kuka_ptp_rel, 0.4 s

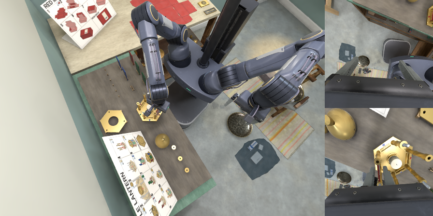R joints -18 48 26 84 -37 69 42, 458 42 115, 0 1 -100, 26 -97 -1, 22. L joints -26 -20 -21 103 -27 97 3, 266 342 304, 0 0 -100, 0 -100 0, 110. Torso joints 477. Base. Camera 662 223 908, -27 -20 -94, -70 71 5

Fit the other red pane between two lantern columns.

R: PTP_REL {A1 0.71, A2 -4.57, A3 1.55, A4 -0.36, A5 2.05, A6 4.58, A7 -3.82}
R: GRIP(25.9)
L: PTP_REL {A1 0.00, A2 -0.05, A3 0.05, A4 0.03, A5 -0.01, A6 0.03, A7 0.05}
